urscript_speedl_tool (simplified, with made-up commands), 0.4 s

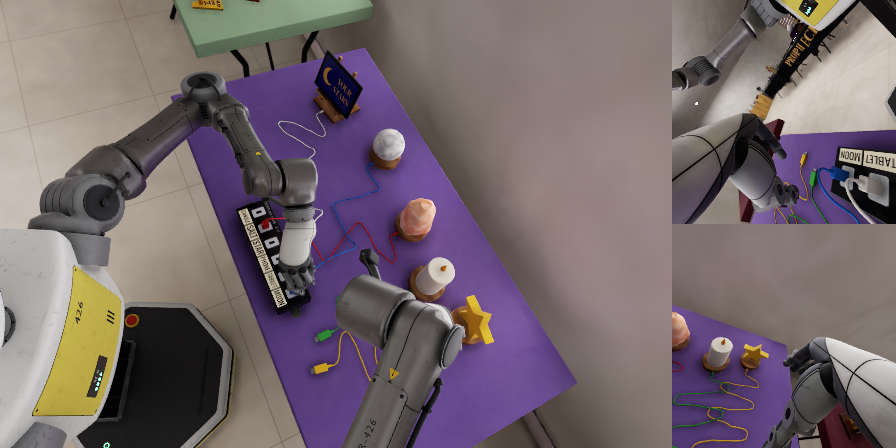R 214 696 130, 0 100 0, 100 0 0, 104, tips 9 -10 133, 25 112 135, 7 113 135, -11 113 131. L 35 877 269, 35 88 -31, 25 22 94, 25, tips 14 -22 134, 16 -80 135, 7 -47 81, -11 -43 72. Camera 1030, 11 90 42, 99 -12 0

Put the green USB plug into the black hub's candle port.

right: speedl(in_tool([0.000, 0.000, 0.000, 0.00, 0.00, 0.00]), a=5)
right: rq_move(0)
right: set_thumb([0.000, 0.000, 0.000])
right: set_index([0.000, 0.000, 0.000])
right: set_middle([0.000, 0.000, 0.000])
right: set_ring([0.000, 0.000, 0.000])
left: speedl(in_tool([-0.067, -0.092, 0.121, -0.47, 0.43, -0.85]), a=5)
left: rq_move(192)
left: set_thumb([0.000, 0.000, 0.000])
left: set_index([0.000, 0.000, 0.000])
left: set_middle([0.000, 0.000, 0.000])
left: set_ring([0.000, 0.000, 0.000])
